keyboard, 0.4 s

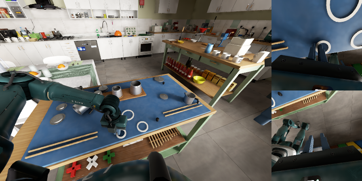R 368 221 151, -1 100 0, 97 1 26, 25. L -98 466 236, -1 100 0, 99 1 -12, 10. Base. Head 11 39. Camera 1314, 0 62 78, 100 0 0

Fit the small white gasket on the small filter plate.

L> a34 r35 w40 x9
